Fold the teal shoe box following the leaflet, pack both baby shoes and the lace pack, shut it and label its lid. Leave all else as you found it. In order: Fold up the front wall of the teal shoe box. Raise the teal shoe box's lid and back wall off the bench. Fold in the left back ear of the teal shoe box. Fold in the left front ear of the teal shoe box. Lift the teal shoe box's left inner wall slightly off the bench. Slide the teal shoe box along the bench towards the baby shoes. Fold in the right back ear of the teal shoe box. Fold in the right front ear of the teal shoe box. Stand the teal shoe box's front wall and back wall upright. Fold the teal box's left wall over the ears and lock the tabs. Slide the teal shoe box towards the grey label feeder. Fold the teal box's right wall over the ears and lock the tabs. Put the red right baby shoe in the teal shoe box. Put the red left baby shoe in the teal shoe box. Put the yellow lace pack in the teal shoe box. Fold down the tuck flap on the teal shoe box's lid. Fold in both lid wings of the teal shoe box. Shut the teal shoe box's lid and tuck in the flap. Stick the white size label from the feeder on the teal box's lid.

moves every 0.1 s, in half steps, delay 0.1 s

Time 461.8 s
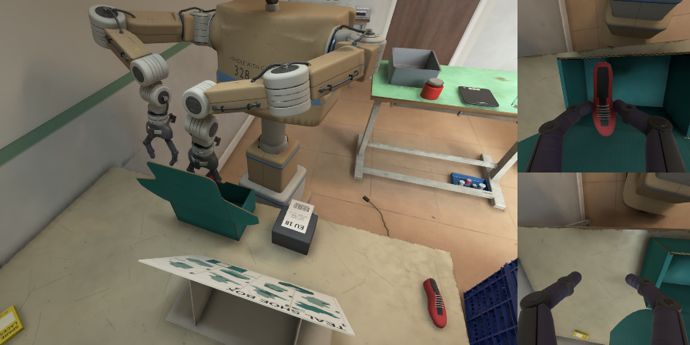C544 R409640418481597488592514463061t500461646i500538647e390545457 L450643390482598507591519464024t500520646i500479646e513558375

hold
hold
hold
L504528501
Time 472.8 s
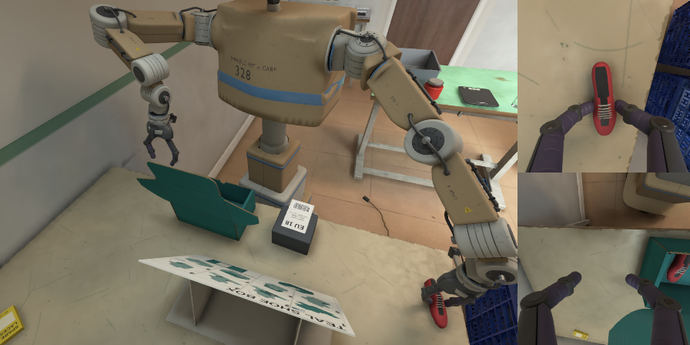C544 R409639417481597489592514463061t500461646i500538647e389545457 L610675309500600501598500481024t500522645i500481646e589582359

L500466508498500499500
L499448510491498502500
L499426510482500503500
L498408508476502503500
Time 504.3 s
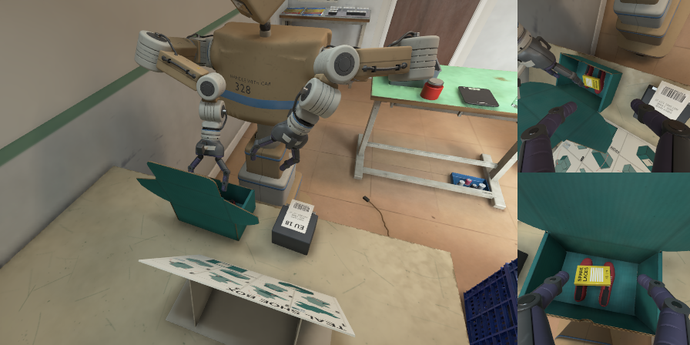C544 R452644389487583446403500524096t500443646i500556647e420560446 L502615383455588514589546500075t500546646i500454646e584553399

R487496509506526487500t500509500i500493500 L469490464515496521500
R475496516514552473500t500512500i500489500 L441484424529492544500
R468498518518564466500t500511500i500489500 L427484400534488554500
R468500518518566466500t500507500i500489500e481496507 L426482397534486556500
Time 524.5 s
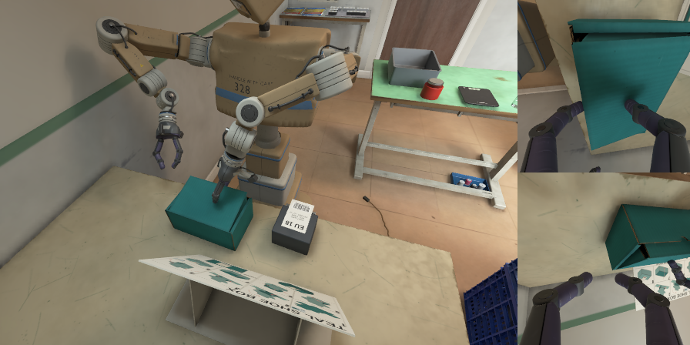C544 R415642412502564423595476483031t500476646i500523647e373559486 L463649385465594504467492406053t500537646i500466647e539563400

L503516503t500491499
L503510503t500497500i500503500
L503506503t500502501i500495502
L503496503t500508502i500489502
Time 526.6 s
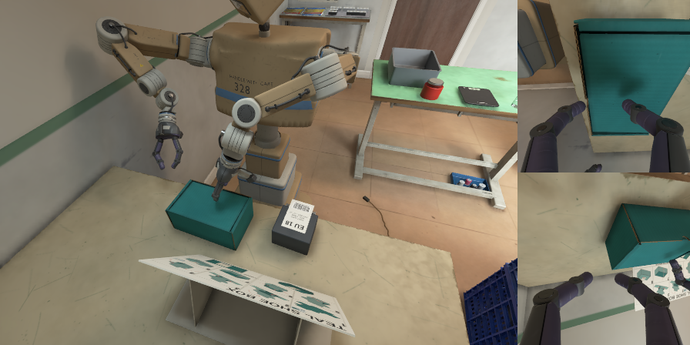C544 R415642411504564423597478487029t500477646i500523647e372560487 L464646386467594510467499406047t500532646i500469647e538562400

R503494476502442544500e485532514 L591496510458510521500t500497500i500503500
R505494474502440544500e490530505 L614524510448514527500t500487497i500517495e648512470
R505494474501438546500e495526494 L621534514445514530500t500495500i500505500e650540477
R503494476502440544500e502516486 L618536518445514530500t500497499i500505499e648560487
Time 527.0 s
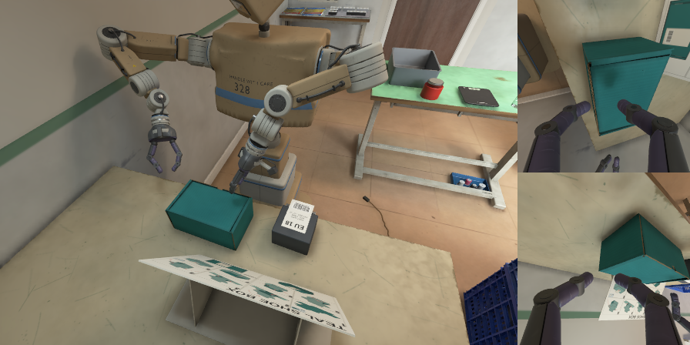C544 R416641406514568428596508526029t500477646i500523647e369567491 L479643387455589489463470412031t500524646i500477646e561557396

R504494478501446540500 L605532518450512527500t500503502i500495503
R504494480501452538500 L593528517456512523500
R503496482501454534500 L585526514460510522500i500497501e669642556
R504494485502460530500 L580524511463508520500e660646588
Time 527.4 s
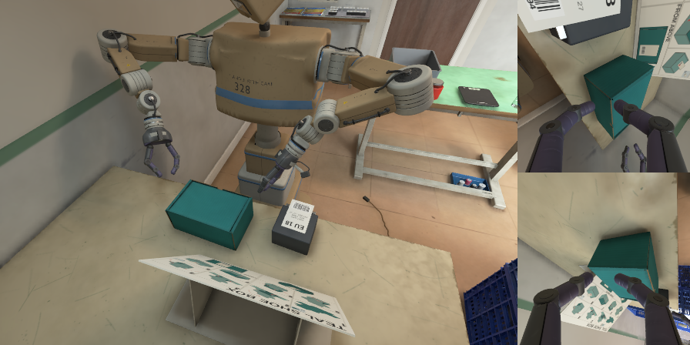C544 R416641402521574436573532561029t500477646i500522647e370567487 L500650389437570466465435432026t500522646i500480646e592573396

R504496487502462530500 L579526506463508518500
R503494484501456534500 L588528505458510521500
R502494478501446540500 L605534504448510529500
R503494474502440544500 L622538502439510532500
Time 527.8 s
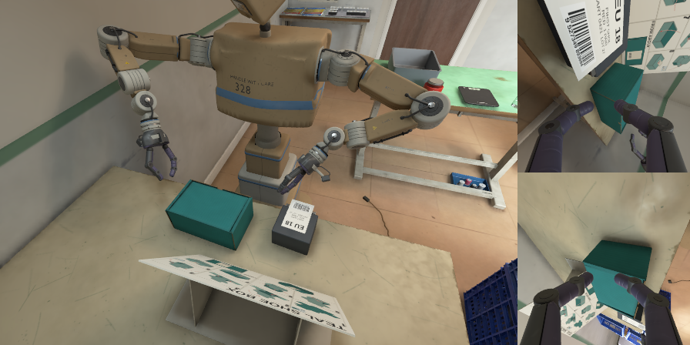C544 R417640398522579443544544578029t500477646i500522647e374563482 L516655391427551455471417452028t500523646i500478646e620596414

R504496472501438546500 L626538503437512532500e524544555
R504494472503436549500e549476447 L599530510447512526500e506546531
R503494474503436549500 L550514513471508514500
R505496476501438548500
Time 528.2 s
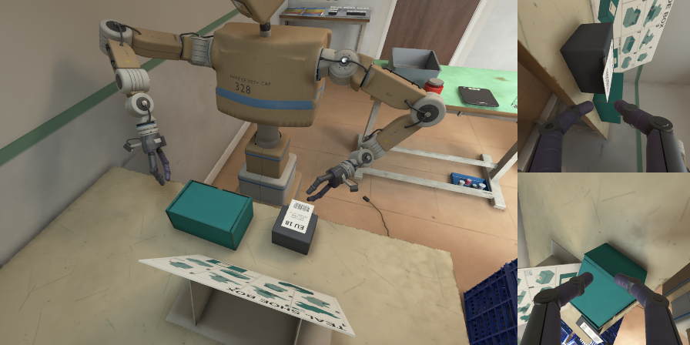C544 R418640393518587453491549587029t500477646i500522647e382558472 L540662391416517448487401489028t500523646i500478646e627604427

R503496476501438548500e553484455
R505494476501436548500e555488455
R505494476503436547500e556492458
R505494476501438546500e555496462
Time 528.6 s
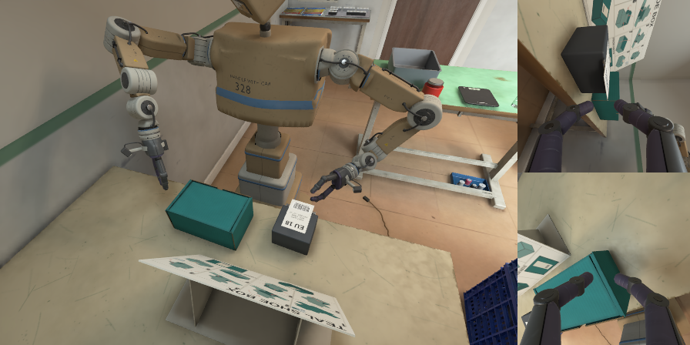C544 R418640387507592461440536572029t500477646i500522647e393554463 L541662392416512448489401493028t500523646i500478646e627606428

R505496476501436548500e556496466
R503496482501448538500e545498474
R500496492500474521500
hold
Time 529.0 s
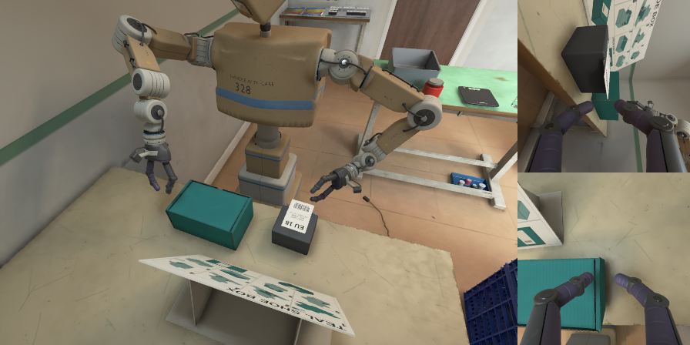C544 R419639382495593463409511539029t500477646i500522647e403553456 L541662392415512448490401493028t500523646i500478646e627606427

hold
hold
hold
R499498504
R496498505 L497498503
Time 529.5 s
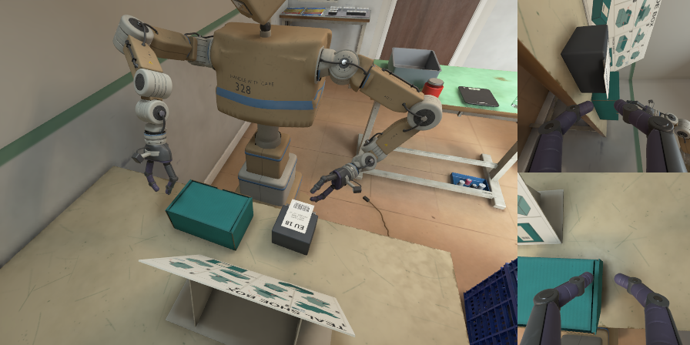C544 R419639382493592462407508537029t500477646i500522647e404553456 L541662392415512448490401493028t500523646i500478646e627606427

hold
hold
hold
L484496485t500494500i500505500
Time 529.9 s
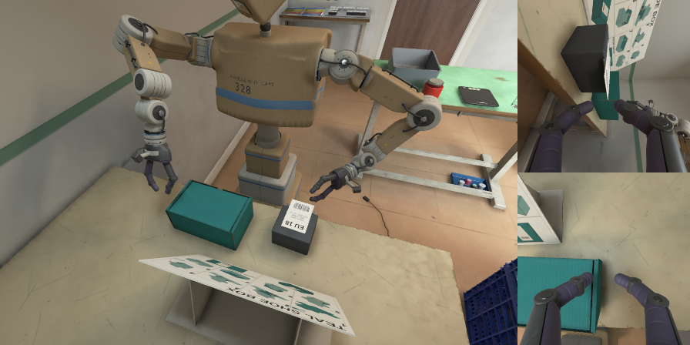C544 R419639382493592462407508537029t500477646i500522647e404553456 L541662392415512448490401493028t500523646i500478646e627606427

L468496468
L460496459t500494500
L464496465t500494500i500505500
L474496474t500494500i500505500
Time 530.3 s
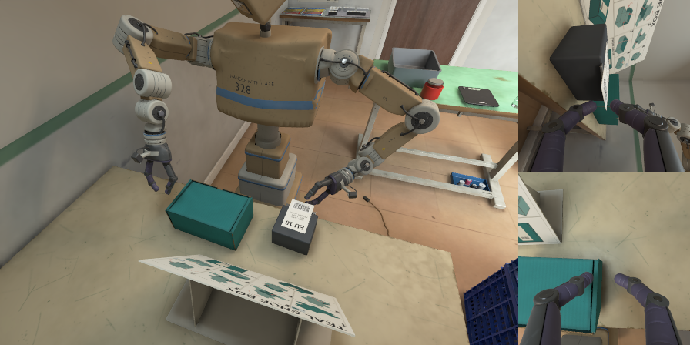C544 R419639382493592462407508537029t500477646i500522647e404553456 L535662385415512448490401494017t500516646i500483646e624608425

L482496482t500494500
L490498493t500494500i500505500
R499498504 Lt500494500i500505500
Lt500495500i500505500
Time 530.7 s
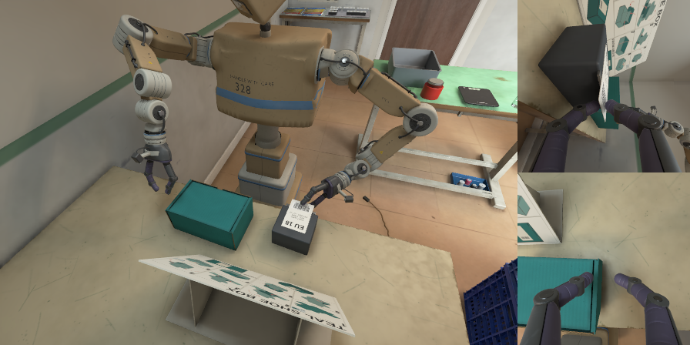C544 R419639382493592462407508537029t500477646i500522647e404552456 L531662382415512448490401493005t500509646i500488647e622609423

L499496502i500505500
Lt500500499i500505500
Lt500498499i500501500
Lt500494497i500505497
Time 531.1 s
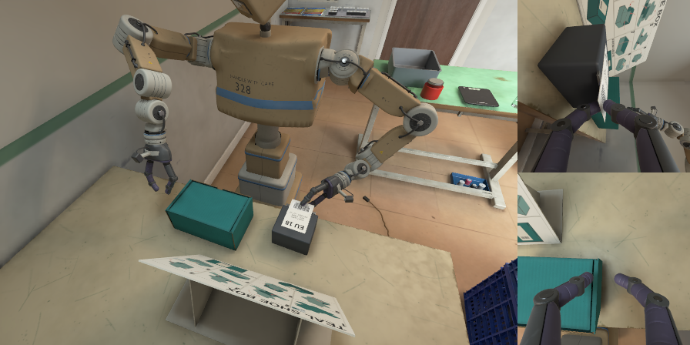C544 R419639382493592462407508537029t500477646i500522647e404552456 L531662382415512448490401493000t500507646i500492647e622609423

Li500505497
Li500506497
Lt500495498
hold
L499492502
L499484502
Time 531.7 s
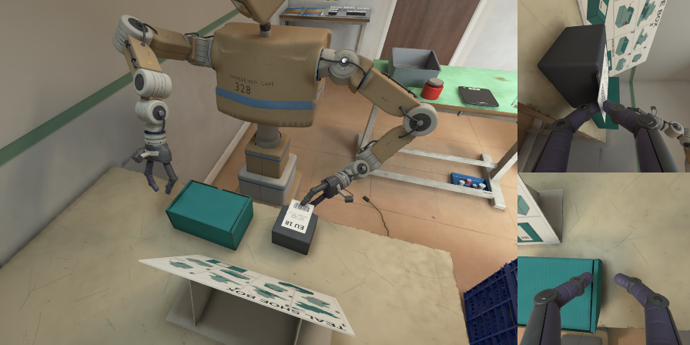C544 R419639382493592462407508537029t500477646i500522647e404553456 L531662382415512448490401493000t500505646i500492646e622609422

L499474502
L501466502
L503456505
L504444509
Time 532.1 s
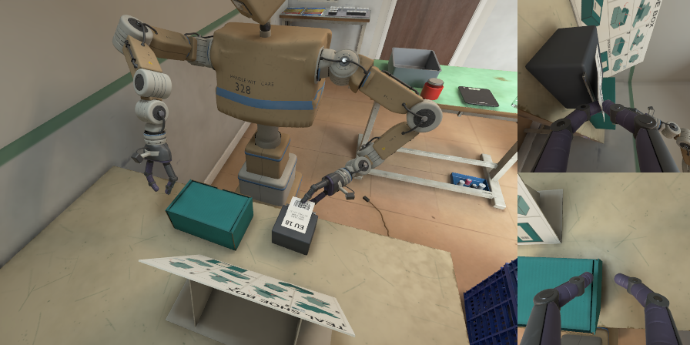C544 R419639382493592462407508537029t500477646i500522647e404552456 L532657381416513448489401493000t500505646i500492646e624606423

L507426512
L501420517
L458442517502500501500
L404470514504500499500
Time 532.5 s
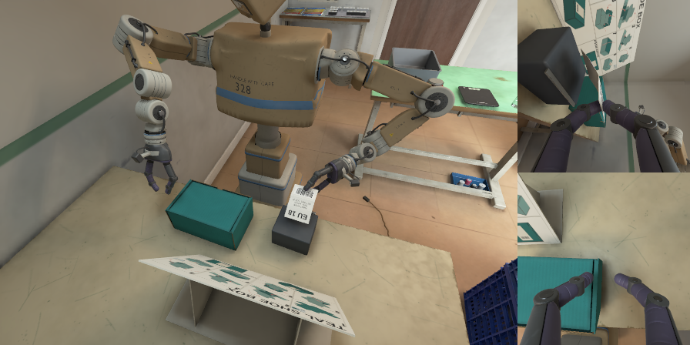C544 R419639382493592462407508537029t500477646i500522647e404552456 L532643384416513448489401493000t500505646i500492646e630597428

L374488511504500499500e430560425
L367492513505500497500e411566420
L369492514505498497500e397568426
L370492516507498496500e387564436
